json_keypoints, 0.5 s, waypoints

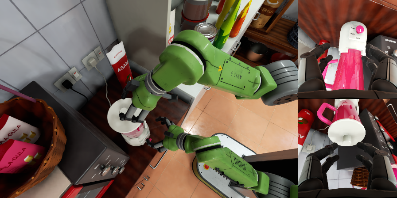R 627 302 372, 45 35 -82, -60 80 0, 46, tips 18 -31 147, 18 31 146, -18 31 146, -18 -31 146. L 543 276 155, 72 8 -69, -20 97 -10, 89, tips 18 53 147, 18 -51 147, -18 -49 147, -18 49 147. Camera 447 388 777, 32 -32 -89, -79 -61 -6
{"right": {"points": [572.2, 260.5, 470.9, 646.6, 275.8, 372.4, 606.9, 328.2, 372.5], "thumb": [18.4, -30.9, 146.6], "index": [18.4, 30.9, 146.4], "middle": [-18.4, 30.9, 146.4], "ring": [-18.4, -30.9, 146.4]}, "left": {"points": [457.3, 267.2, 238.4, 532.3, 329.2, 149.6, 554.2, 223.4, 160.6], "thumb": [18.4, 53.4, 146.6], "index": [18.4, -51.2, 147.2], "middle": [-18.4, -49.3, 147.3], "ring": [-18.4, 48.6, 147.1]}}

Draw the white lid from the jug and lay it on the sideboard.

{"right": {"points": [572.4, 260.9, 470.8, 646.8, 276.2, 372.2, 607.0, 328.7, 372.3], "thumb": [18.4, -31.5, 146.9], "index": [18.4, 31.2, 147.0], "middle": [-18.4, 31.2, 147.0], "ring": [-18.4, -31.2, 147.0]}, "left": {"points": [459.9, 254.8, 292.6, 542.6, 352.4, 234.4, 581.3, 211.6, 236.6], "thumb": [18.4, 74.5, 146.9], "index": [18.4, -73.9, 147.1], "middle": [-18.4, -74.0, 147.2], "ring": [-18.4, 73.4, 147.0]}}
